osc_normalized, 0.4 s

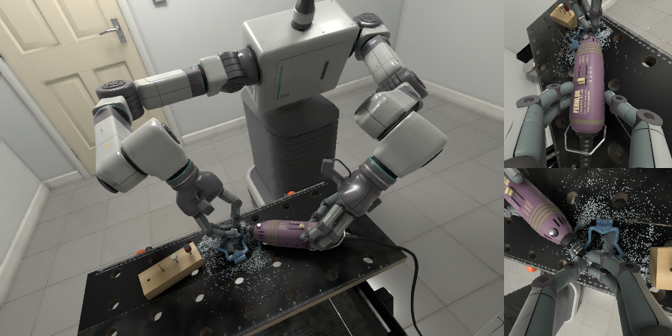R 628 -428 30, 20 33 -92, 23 -93 -29, 0, tips 0 -10 145, 12 8 147, -12 7 147. L 717 -284 35, -10 -73 -68, -78 48 -40, 42, tips 0 30 145, 12 -28 146, -12 -30 146. Camera 988 -438 466, -76 17 -63, 34 93 -16

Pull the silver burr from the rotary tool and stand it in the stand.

[0.000, 0.000, 0.000, 0.000, 0.000, 0.000, 1.00, 0.000, 0.044, -0.023, 0.000, -0.035, -0.020, 0.000, -0.037, -0.018, 0.000, 0.000, 0.000, 0.000, 0.000, 0.000, 0.56, 0.000, 0.000, 0.000, 0.000, 0.000, 0.000, 0.000, 0.000, 0.000]
